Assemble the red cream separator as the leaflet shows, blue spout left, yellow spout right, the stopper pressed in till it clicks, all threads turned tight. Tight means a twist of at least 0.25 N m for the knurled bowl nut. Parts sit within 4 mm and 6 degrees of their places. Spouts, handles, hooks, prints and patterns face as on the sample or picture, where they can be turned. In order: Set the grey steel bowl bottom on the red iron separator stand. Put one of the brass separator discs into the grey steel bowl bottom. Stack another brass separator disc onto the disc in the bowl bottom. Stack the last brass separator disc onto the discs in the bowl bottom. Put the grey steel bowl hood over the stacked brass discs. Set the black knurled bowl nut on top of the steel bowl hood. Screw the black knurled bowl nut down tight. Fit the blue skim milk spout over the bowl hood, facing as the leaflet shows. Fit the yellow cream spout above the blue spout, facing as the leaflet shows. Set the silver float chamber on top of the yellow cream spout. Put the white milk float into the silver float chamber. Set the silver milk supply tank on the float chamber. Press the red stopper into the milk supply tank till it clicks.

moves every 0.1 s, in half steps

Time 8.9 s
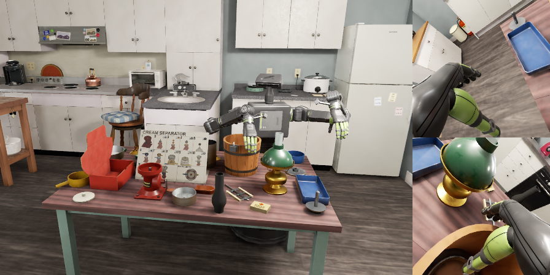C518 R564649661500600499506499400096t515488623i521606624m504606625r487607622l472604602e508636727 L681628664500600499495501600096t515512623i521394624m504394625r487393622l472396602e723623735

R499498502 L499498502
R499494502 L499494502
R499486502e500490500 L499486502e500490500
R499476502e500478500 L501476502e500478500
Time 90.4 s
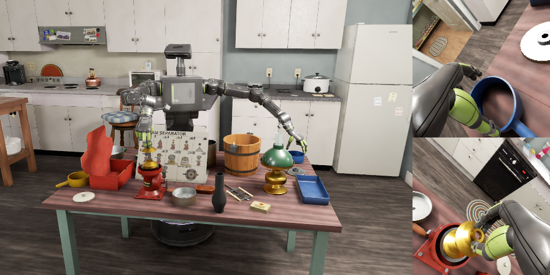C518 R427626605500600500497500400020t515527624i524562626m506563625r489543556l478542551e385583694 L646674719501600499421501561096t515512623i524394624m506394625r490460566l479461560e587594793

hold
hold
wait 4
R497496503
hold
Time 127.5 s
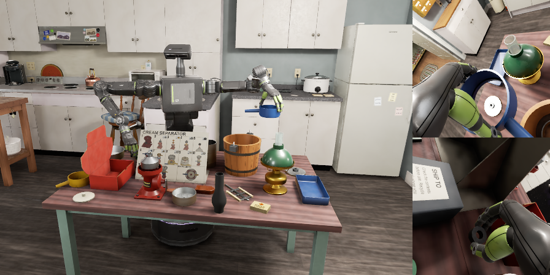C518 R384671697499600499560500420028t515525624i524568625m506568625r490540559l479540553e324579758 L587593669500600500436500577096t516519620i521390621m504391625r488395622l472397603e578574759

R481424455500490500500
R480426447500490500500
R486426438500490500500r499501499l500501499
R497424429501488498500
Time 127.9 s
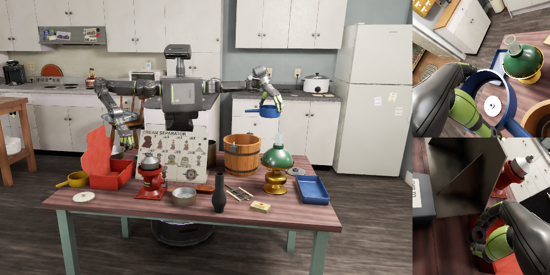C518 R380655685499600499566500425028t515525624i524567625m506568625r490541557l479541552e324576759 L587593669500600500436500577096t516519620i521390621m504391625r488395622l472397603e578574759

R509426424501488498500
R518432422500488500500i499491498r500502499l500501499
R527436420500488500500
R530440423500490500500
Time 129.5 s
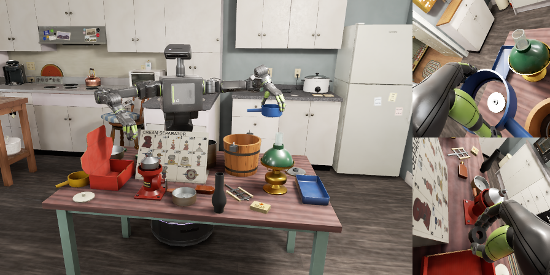C518 R397630651500600499578499437028t515525624i524567626m506568625r490543556l478542551e335587730 L594593676500600500432500573096t516519620i521390621m504391625r488395622l472397603e580574764

B500501555
B500501563
B500501568
B500502568
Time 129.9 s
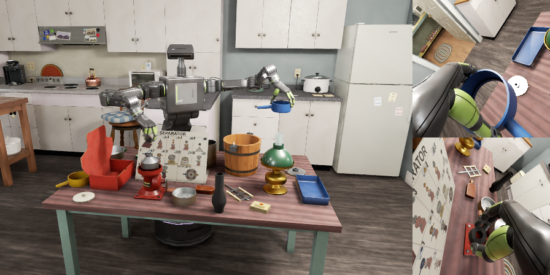C518 R426630643500600499588499453028t515525624i524567626m506568625r490543556l478542551e349587709 L615593706500600500419500559096t516519620i521390621m504391625r488395622l472397603e583574788

B500501565
B500501555
B500501544
B500501530
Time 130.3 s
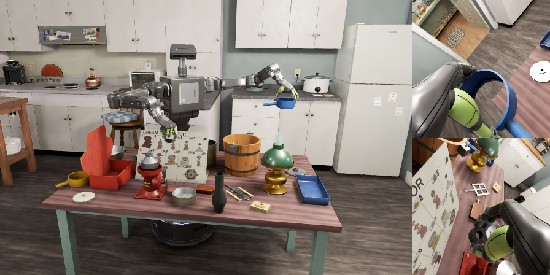C518 R451630641500600499595500468028t515525624i524567626m506568625r490543556l478542551e366587693 L627593732500600500411500545096t516519620i521390621m504391625r488395622l472397603e583574811

B500500514
hold
hold
hold
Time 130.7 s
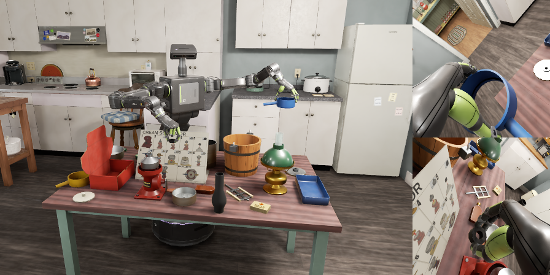C518 R453630640500600499595499469028t515525624i524567626m506568625r490543556l478542551e368587691 L628593734500600500410500544096t516519620i521390621m504391625r488395622l472397603e583574814

hold
hold
R495492495
R487484486
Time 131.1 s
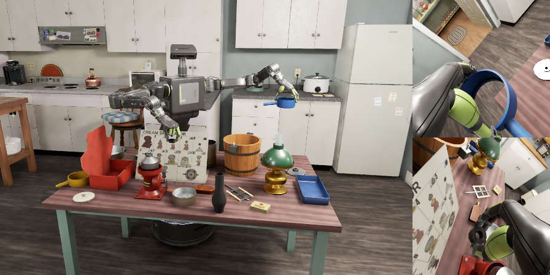C518 R452629639500600499595500469028t515525624i524567626m506568625r490543556l478542551e368587691 L628593734500600500410500544096t516519620i521390621m504391625r488395622l472397603e583574814

R479474471500502500500
R468466458500506500500
R459456445500510500500
R454450435500514500500
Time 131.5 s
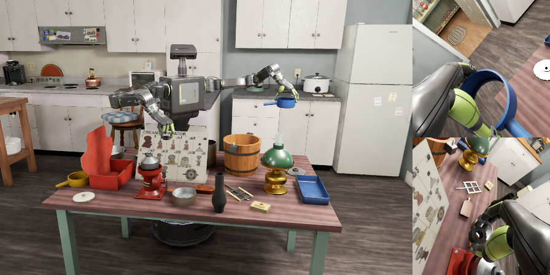C518 R445621629500600499593499464028t515525624i524567626m506568625r490543556l478542551e370587689 L628593734500600500410500544096t516519620i521390621m504391625r488395622l472397603e583574814

R447458429500516500500
R443468424498516499500
R445492424500516500500t503517496
R445516428499516502500 Lt495486503i498519505m502513502
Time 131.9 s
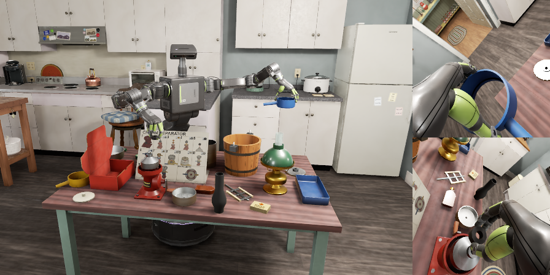C518 R434617614501600500589499454028t515525624i524567626m506568625r490543556l478542551e375586686 L628593734500600500410500544096t516519620i521390621m504391625r488395622l472397603e583574814

R459536447498514501500
R474546468498510501500
R487540488
R496526499500502500500
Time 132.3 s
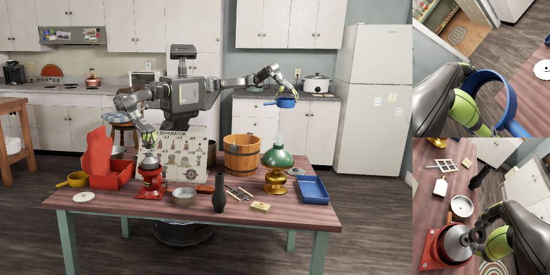C518 R428627605500600500585500448028t516524624i524567626m506567625r490543556l478542551e378589684 L627593734500600500410500544096t516519620i521390622m505391625r488395622l472397603e583574814

R499512502
hold
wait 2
R499496504
R499498504t501518495
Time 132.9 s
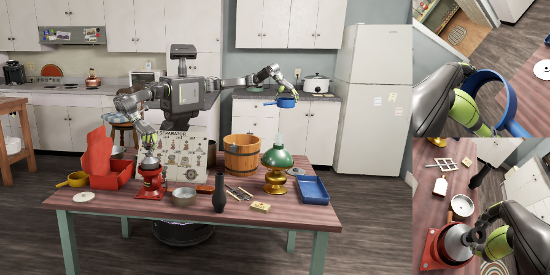C518 R428628605500600500585500447028t516524624i524567626m506567625r490543556l478542551e378589685 L628593734500600500410500544096t516519620i521390622m505391625r488395622l472397603e583574814

R501502504
R501506504
R500510506
R499510504
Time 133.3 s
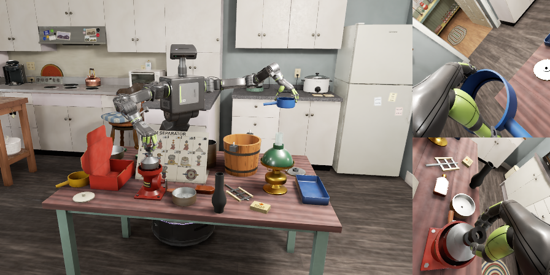C518 R428630606500600500585500447028t515525624i524567626m506567625r490543556l478542551e377590685 L628593734500600500410500544096t516519620i521390622m505391625r488395622l472397603e583574814

R499508502
R501508502e499494502
R501510504e500496500
R499506502
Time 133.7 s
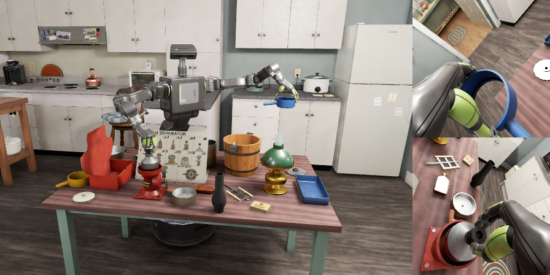C518 R428633605500600500585500447028t515525624i524567626m506567625r490543556l478542551e377589685 L628593734500600500410500544096t516519620i521390622m505391625r488395622l472397603e583574814

hold
hold
Rt500517496i499491497m499492497
hold
hold
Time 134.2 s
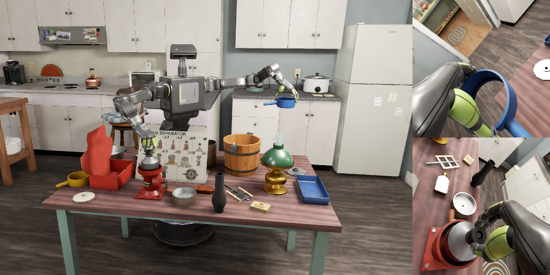C518 R428633605500600500585500447028t515524624i524567625m506567625r490543556l478542551e377590685 L628593734500600500410500544096t516519620i521390622m505391625r488395622l472397603e583574814

hold
R501496504
hold
hold
hold
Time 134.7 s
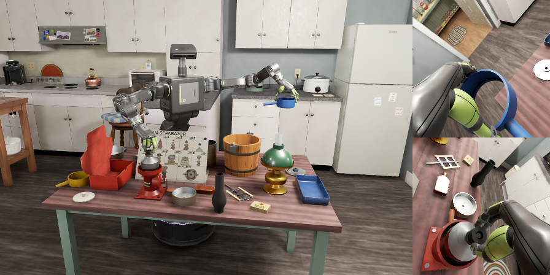C518 R428633606500600500585500447028t514524624i524567625m505567625r490543556l478542551e377590685 L628593734500600500410500544096t516519620i521390622m505391625r488395622l472397603e583574814

R501496504500526500500t503526492i498488497m500489496
R501496504500554500500t504529490i498486496m500487495
R499496502498570499500t505530490i498485496m500486495 Lt497486503i499519505m500513502r501506502
R501496502498580499500t505530490
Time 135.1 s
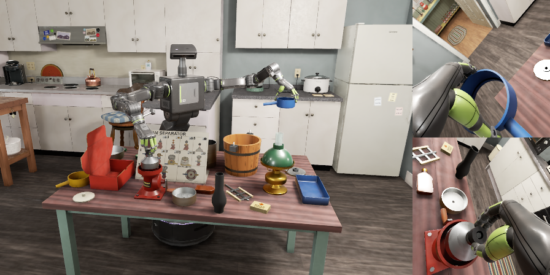C518 R428633605500600500563500422027t514525624i525566625m506567625r490543556l478542551e372588688 L627593734500600500410500544096t516519620i521390622m505391625r488395622l472397603e583574814

R501496502500584500500i497485495
R501498502501586498500
R502498501500588500500
R502496501500594500500
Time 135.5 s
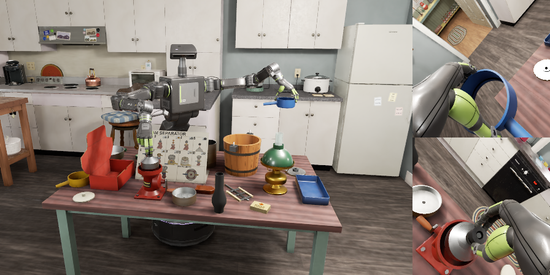C518 R428633605500600500504500400027t513525624i525566625m506567625r490543556l478542551e374589687 L628593734500600500410500544096t516519620i521390622m504391625r488395623l472397603e583574814

R502496501500596500500
R500496500500596500500e573504462
R500496500500596500500
R499496502500596500500
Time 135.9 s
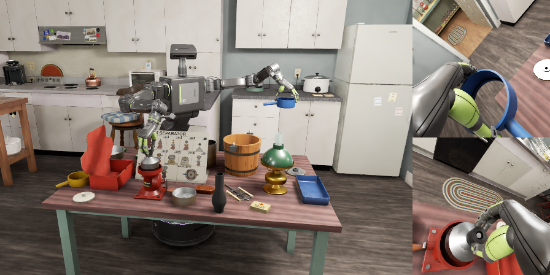C518 R428633605501600499438500422026t513525624i525566625m506567625r490543556l478542551e388590680 L628593734500600500410500544096t516519620i521390622m504391625r488395623l472397603e583574814

R499496502500590500500t503516496i498492498m500493497
R499496502502578501500t500499500i500499500m500499500
R499496504502554501500t500498500i500502500m500502500
Rt500497500i500504500m500504500
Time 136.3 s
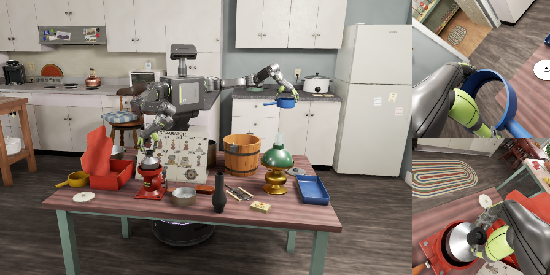C518 R428633605501600499406500466030t512522624i525567625m506568626r490543556l478542551e405591675 L628593734500600500410500544096t516519620i521390622m504391625r488395623l472397603e583574814

R499496504500494500500t502492500i500511500m500510500r500499502l500499501
R499498504500474500500t502492500m500511499r500497504l501497503
R499500504502454501500t502495500i499507500m501506500r500499505l500499504
R499500504502434501500i499502500r500499503l500499503
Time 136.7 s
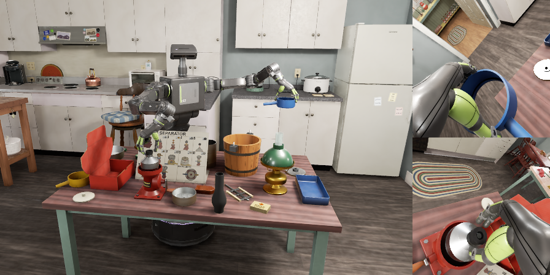C518 R428633605500600499413500450048t514515624i524578626m506579625r490541559l478540553e399592676 L628593735500600500410500544096t516519620i521390622m504391625r488395623l472397603e583574814

R499498504500442500500r500501504l501499505e441494517
R499498504500472500500m500499500
Rr500500503l501499504
Rr500500502
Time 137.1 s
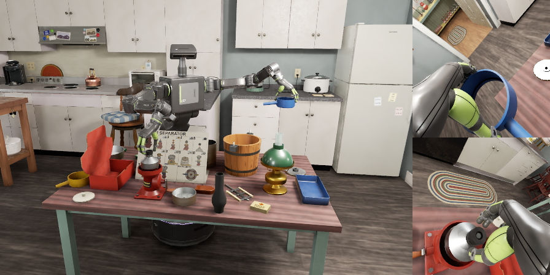C518 R428633605500600499429499430048t515515624i524578626m506578625r490542564l479539558e392591679 L627593735500600500410500544096t516519620i521390622m504391625r488395623l472397603e583574814

Rl500500501
R495498496501494498500r500499501
R487502488501486498500t500501500
R489502478500482500500r500499501
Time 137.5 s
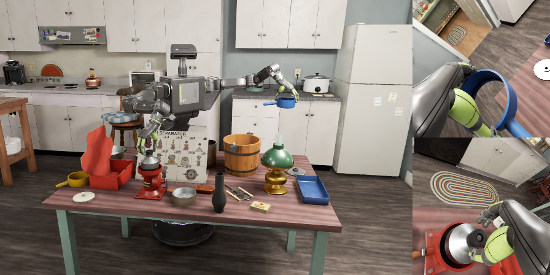C518 R427634604501600500433500426048t515515624i524578626m506578625r490541565l479539559e390591679 L628593734500600500410500544096t516519620i521390622m504391625r488395623l472397603e583574814

R504500470500480500500
R506498464498480499500
R498500462498480499500t501504500
R484500468498480499500
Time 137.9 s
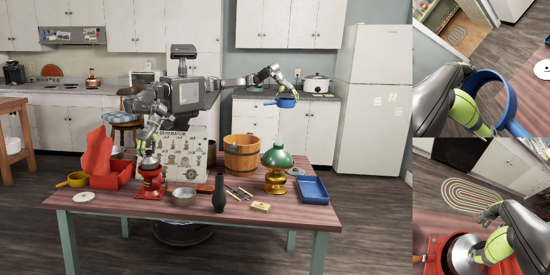C518 R428634596501600500445500417050t515513625i524578626m506578625r490540566l479539559e393591678 L628593735500600500410500544096t516519620i521390622m504391625r488395623l472397603e583574814

R474500480500480500500t500505500
R469498493500480500500
R467498507498480499500t499503500
R473498522498480499500t498501500
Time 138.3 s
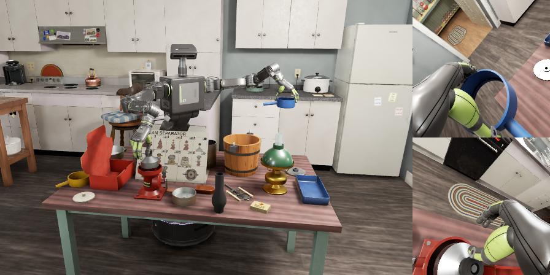C518 R422634593501600500458500409044t517519625i524578626m506578625r490540566l479539559e388591680 L628593734500600500410500544096t516519620i521390622m504391625r488395623l472397603e583574814

R484498533500478500500
R500500537500478500500t497497500
R517500536500480500500t498494500
R531500530500480500500t499493500
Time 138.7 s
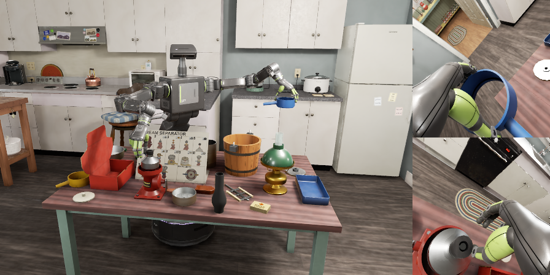C518 R421634600500600499473499404043t513520624i524578626m506578625r490540566l479539559e379590684 L627593734500600500410500544096t516519620i521390622m504391625r488395623l472397603e583574814

R540498520500478500500t501494500
R542498506500478500500
R546498492501480498500t506497500
R538496477501480498500t508502500
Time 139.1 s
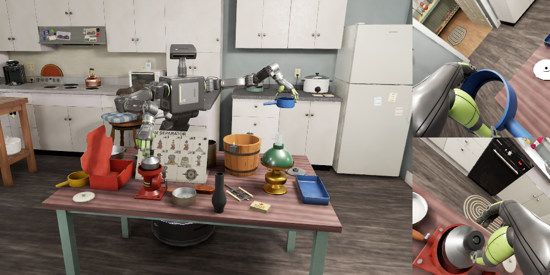C518 R429634601501600500488500401051t512512624i524578626m506578625r490540566l479539559e380591683 L627593734500600500410500544096t516519620i521390622m504391625r488395623l472397603e583574813

R523496469500480500500t506503500
R507494467498480499500t503505500
R492496471498480499500t501505500
R479498479498480499500t499503500
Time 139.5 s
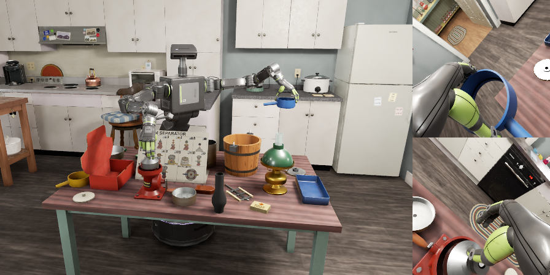C518 R433634595501600500502500400049t518514624i524578626m506578625r490540566l479539559e385591681 L628593734500600500410500544096t516519620i521390622m504391625r488395623l472397603e583574814

R470498489500480500500t497502500
R466500503500480500500e479492509
R468502518500480500500t495500501
R477502531500480500500t495498501
